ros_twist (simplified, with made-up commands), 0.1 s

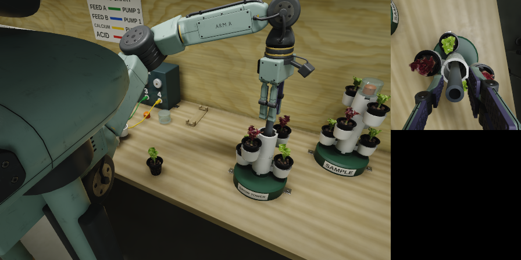R 571 -361 273, -4 -7 -100, -91 42 1, 36. Base. Camera -35 -355 606, 77 28 -57, 33 -94 -1

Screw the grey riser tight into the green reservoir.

twist: {linear: {x: -0.005, y: -0.002, z: 0.000}, angular: {x: 0.10, y: -0.10, z: 0.01}}
gripper: {position: 0.036}
cmd_vel: {linear: {x: 0.000, y: 0.000}, angular: {z: 0.00}}
